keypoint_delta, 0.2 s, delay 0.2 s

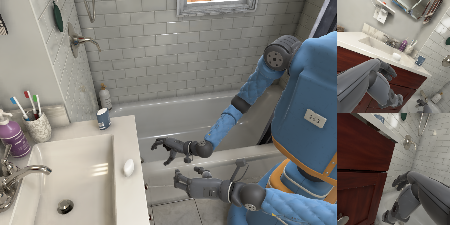R -42 865 749, -60 80 0, -59 -44 67, 72, tips 17 2 123, 28 91 125, 6 90 125, -13 40 66. L 61 670 505, -36 42 83, 93 5 37, 50, tips 17 -13 123, 27 -80 124, 6 -80 124, -13 -40 67. Camera 1070, 0 63 77, 100 0 0

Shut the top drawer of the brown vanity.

done
